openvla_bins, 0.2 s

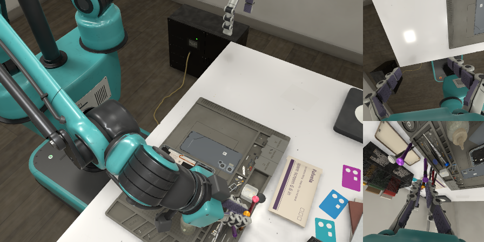R 114 180 591, 62 41 67, -16 -76 63, 13. L 160 -279 863, 1 62 78, -54 66 -52, 116. Camera 704, -1 -62 -78

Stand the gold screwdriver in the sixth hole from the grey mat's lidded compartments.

129 129 130 128 128 128 0 128 128 128 128 128 128 255
